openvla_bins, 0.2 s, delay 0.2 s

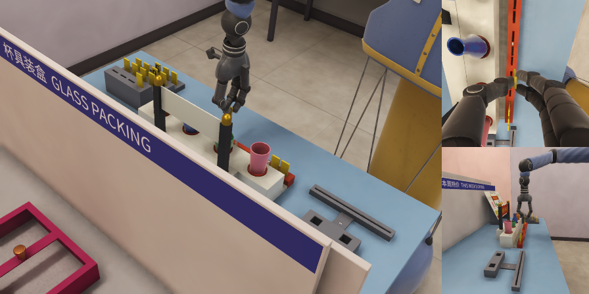R 24 -118 1359, -5 74 67, 65 -48 58, 0, tips 0 -12 177, 15 10 178, -15 11 178. Base. Camera 942, 6 -75 -65

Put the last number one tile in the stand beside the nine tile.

146 151 120 128 128 128 0 128 128 128 128 128 128 128 128 128 128 128 128
